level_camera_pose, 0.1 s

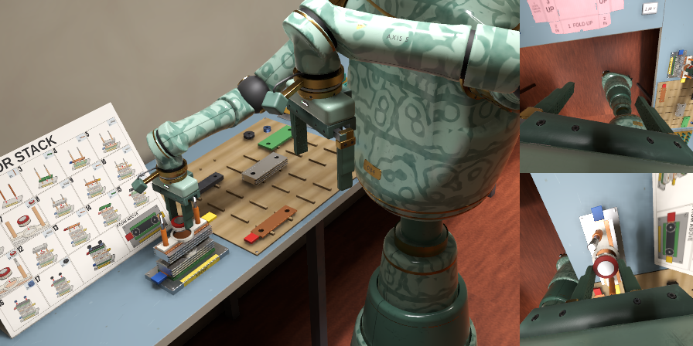R -257 934 1277, 0 100 0, -75 0 66, 41. L 50 541 860, 0 100 0, -48 0 88, 110. Base. Camera 1068, -4 54 84, 100 8 0
R436733569500600500425500566041 L513635465500600500452500588110 B500500500

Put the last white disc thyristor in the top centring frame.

R436735569500600500425500566031
